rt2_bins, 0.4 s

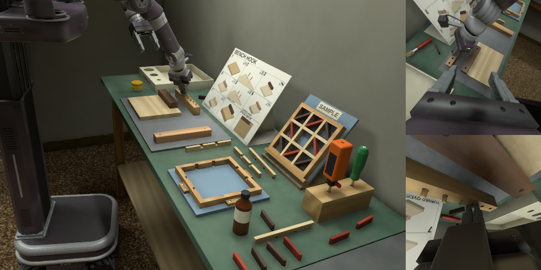R 551 110 66, 26 43 -86, -85 52 0, 6. L 396 173 242, 37 -56 -74, -83 -56 0, 75. Base. Camera 335 -1444 637, 18 87 -45, 98 -17 6

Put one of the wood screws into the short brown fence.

0 128 128 137 128 128 128 255 128 128 128 128 128 128 53 128 128 128
